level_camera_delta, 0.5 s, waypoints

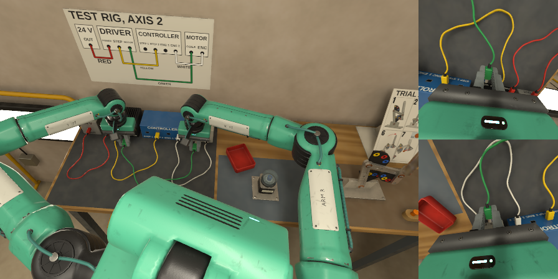R -21 790 580, 0 100 -1, -99 0 12, 16. L -292 793 597, -1 100 -2, -100 -1 0, 16. Base. Camera 863, 3 79 62, 100 -4 0

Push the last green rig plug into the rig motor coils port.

R495529542501492501484 L499527540501507500484 B500499500
